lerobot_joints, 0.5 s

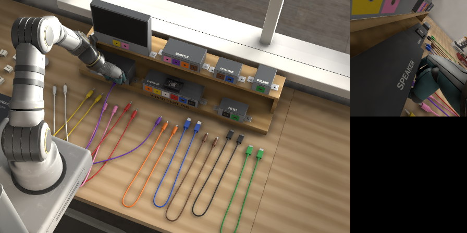R joints -23 51 -11 97 -42 46 140, 502 -5 817, 11 0 -99, 2 -100 0, 0, tips 13 30 90, 15 47 92, 5 38 52. Torso joints 579. Base. Camera -400 -547 2160, 53 19 -83, 39 -92 4
{"j1.pos": -22.6, "j2.pos": 50.7, "j3.pos": -10.7, "j4.pos": 96.7, "j5.pos": -42.3, "j6.pos": 46.1, "j7.pos": 139.9, "grip.pos": 0, "thumb_x.pos": 13.0, "thumb_y.pos": 30.0, "thumb_z.pos": 89.9, "index_x.pos": 15.3, "index_y.pos": 47.3, "index_z.pos": 92.4, "middle_x.pos": 5.5, "middle_y.pos": 37.6, "middle_z.pos": 52.3, "t1.pos": 578.9, "forward.pos": 0.0, "left.pos": 0.0, "turn_left.pos": 0.0}

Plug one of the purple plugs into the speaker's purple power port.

{"j1.pos": -22.5, "j2.pos": 51.0, "j3.pos": -10.4, "j4.pos": 95.4, "j5.pos": -42.2, "j6.pos": 46.3, "j7.pos": 139.3, "grip.pos": 0, "thumb_x.pos": 19.3, "thumb_y.pos": 55.9, "thumb_z.pos": 68.6, "index_x.pos": 22.8, "index_y.pos": 21.0, "index_z.pos": 66.9, "middle_x.pos": 5.5, "middle_y.pos": 37.6, "middle_z.pos": 52.2, "t1.pos": 578.9, "forward.pos": 0.0, "left.pos": 0.0, "turn_left.pos": 0.0}
